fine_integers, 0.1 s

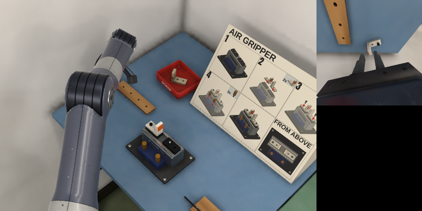R 604 358 877, -7 39 -92, -98 -19 0, 28. Base. Camera -84 -328 1915, 53 35 -77, 56 -83 1
60441,35777,87745,-21922,18160,4519,2811,0,0,0

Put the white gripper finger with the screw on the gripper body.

60305,35820,87101,-21970,18094,4645,2811,3,7,0
